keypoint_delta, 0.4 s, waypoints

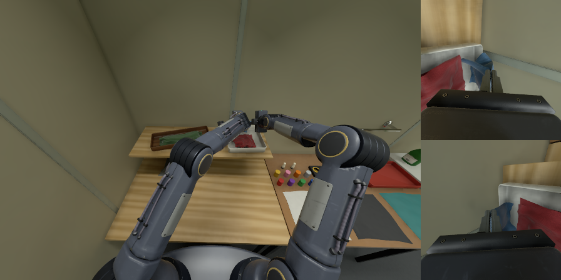R 254 472 683, -9 56 83, 2 83 -56, 3. L 143 470 680, 6 55 83, -1 -83 56, 3. Base. Head 0 42. Camera 836, 0 67 74, 100 0 0

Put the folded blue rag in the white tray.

R509519463501551463501538461 L509518464501554460501541458 B500500500 E500500
